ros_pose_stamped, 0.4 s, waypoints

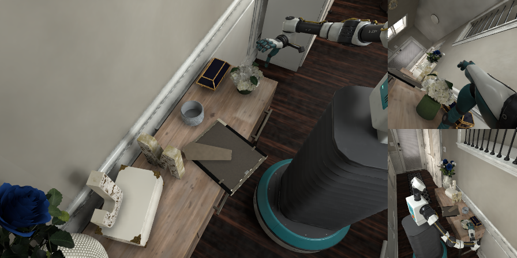R 410 -382 900, 49 75 -44, 24 37 90, 96, tips 15 -36 106, 21 130 107, 4 130 109, -13 131 104, -30 123 85. Base. Camera 457 567 1798, 17 -49 -86, -97 -24 -6
pose: {position: {x: 0.4096, y: -0.3824, z: 0.8997}, orientation: {x: 0.241, y: 0.813, z: 0.507, w: 0.152}}
gripper: {position: 0.0960}
thumb: {thumb_x: 0.0151, thumb_y: -0.0363, thumb_z: 0.1062}
index: {index_x: 0.0211, index_y: 0.1299, index_z: 0.1067}
middle: {middle_x: 0.0041, middle_y: 0.1299, middle_z: 0.1085}
ring: {ring_x: -0.0129, ring_y: 0.1309, ring_z: 0.1045}
little: {little_x: -0.0301, little_y: 0.1234, little_z: 0.0854}
base: {forward: 0.0000, left: 0.0000, turn_left: 0.000}

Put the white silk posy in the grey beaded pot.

pose: {position: {x: 0.4452, y: -0.3251, z: 0.8716}, orientation: {x: 0.238, y: 0.814, z: 0.508, w: 0.151}}
thumb: {thumb_x: 0.0153, thumb_y: -0.0358, thumb_z: 0.1067}
index: {index_x: 0.0211, index_y: 0.1300, index_z: 0.1066}
middle: {middle_x: 0.0041, middle_y: 0.1292, middle_z: 0.1088}
ring: {ring_x: -0.0128, ring_y: 0.1311, ring_z: 0.1044}
little: {little_x: -0.0307, little_y: 0.1252, little_z: 0.0829}
